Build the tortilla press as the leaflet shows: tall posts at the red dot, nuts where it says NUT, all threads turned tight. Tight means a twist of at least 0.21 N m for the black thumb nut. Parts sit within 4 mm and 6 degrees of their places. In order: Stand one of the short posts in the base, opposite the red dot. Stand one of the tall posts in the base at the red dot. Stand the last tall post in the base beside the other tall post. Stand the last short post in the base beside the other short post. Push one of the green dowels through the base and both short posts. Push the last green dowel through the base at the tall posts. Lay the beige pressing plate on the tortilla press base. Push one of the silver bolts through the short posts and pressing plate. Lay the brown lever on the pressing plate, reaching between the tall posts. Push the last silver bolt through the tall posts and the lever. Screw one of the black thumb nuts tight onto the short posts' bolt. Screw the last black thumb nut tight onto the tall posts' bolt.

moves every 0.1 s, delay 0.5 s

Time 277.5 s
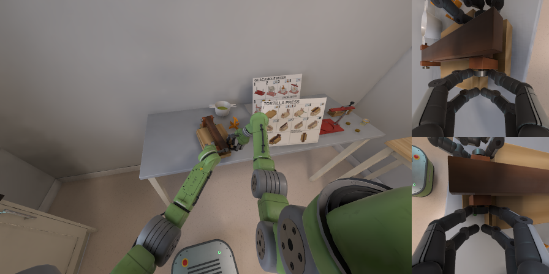C547 R538668386460589521469465589028t518479647i518523647m482509643r482490643e550616300 L507668375510575565526561425024t518520646i518480646m482491642r482508642e464626264

R500500498505500502500 L499498498
Lr500501500
hold
Rt500504500i500496500m500497500r500503500 Lt500496500i500503500m500503500r500497500
R499500498499500500500t500506500i500494500m500495500r500505500 L500500499501500500500t500494500i500505500m500505500r500495500
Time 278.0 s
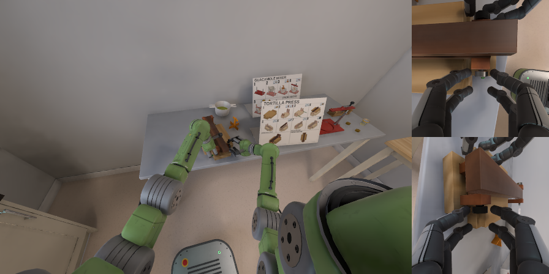C547 R538668386446555564481418555034t518475647i518525647m482524647r482476646e549634273 L507668375526595518532509406032t518524647i518476647m482478646r482522646e466606289

R498499498497500499500t500506500i500494500m500495500 L500500498502500501500i500505500m500505500
R497499499492500497500t500505500i500494500m500495500r500505500 L500500498508500503500t500494500i500505500m500505500r500495500
R498498500485500495500t500502499i500497499m500498499r500501499 L499500497515500505500t500499500i500501500m500501500r500499500
R498497501472499491500t500511495i500483493m500485494r500515494 L499501496526500509500t500487495i500518493m500517493r500483493
R498497502462499487500t500520490i500470485m500473487r500526487 L500501496535499512500t500476488i500533483m500531483r500469483
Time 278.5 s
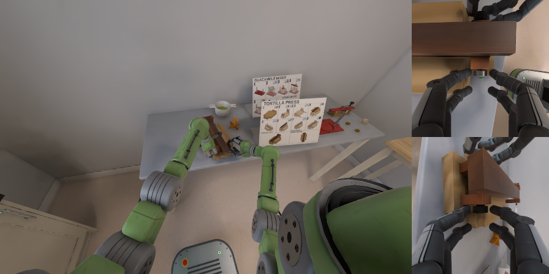C547 R539668386445553565482417553031t518477647i518524647m482524647r482476647e549635272 L507668375527595517532507406029t518522647i518477647m482478647r482522647e466605291

R499497502459500485500t500522489i500467483m500472485r500528486 L501501496538499513500t500480490i500529485m500526487r500474487
R499497502461500485500t500522490i500467484m500481490 L500501497537500513500t500480491i500529486m500516492r500485492
R499497502467500488500t500521490i500469485m500486492r500514493 L500500498532500511500t500481492i500528487m500514494r500486494
R499497501474500490500t500519491i500471487m500487494r500513494 L500500498525500509500t500482493
R499498499485500494500t500519492i500472488m500488495r500512495 L500500497516500505500t500483493i500525489m500512495r500488495
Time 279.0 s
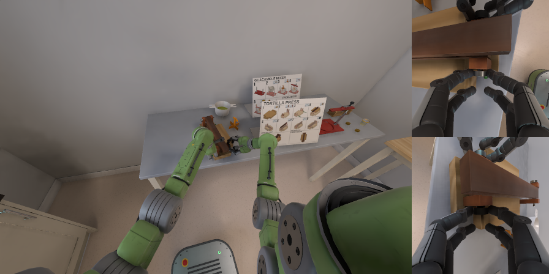C547 R538668386451575544474439575021t518483646i518519646m482513644r482487644e550630280 L507668375518589543530536412019t518516647i518482647m482490644r482510644e466613280

R500498498494500497500t500518492i500473488m500489495r500511495 Lt500484493i500524490m500510495r500489495
R500498498t501517493i500474489m500490495r500510496 Lt500486494i500521491m500508496r500492496
Rt501516493i500475490m500491496r500509496 Lt500488495i500518493m500506497r500494497
Rt500514494i500478491m500493496r500507496 Lt500493497i500512496m500501500r500499500
R499499499501500501500t500507498i500490497m500497499r500504499 L499499499500500500500t500497499i500505499m500501500r500499500
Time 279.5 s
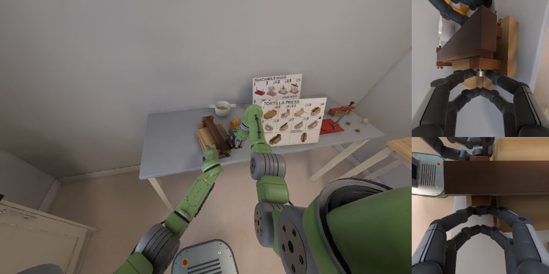C547 R538668385470595491467499594020t518483646i518519646m482505641r482494641e549604313 L507668375503554584519582446017t518516646i518482646m482495642r482506642e463631257

R499499499502500501500t499500500i500499500m500500499r500500499 L499498499499500500500t501500500i500501500m500501500r500499500
R500499498507500502500t500499500i500501500m500501500r500499500 L499498499494500498500t500501500i500499500m500500499r500500499
R500499497513501504500t500499500i500501500m500501500r500498500 L499498500488500496500i500499499m500499499r500501499
R500500496522501508500t500498499i500502499m500502500r500498500 L499498500480500493500t500502499i500498499m500498499r500502499
R500501496530500511500t500496499i500503499m500503500r500497500 L499497500472500490500t500503499i500496499m500496500r500504500
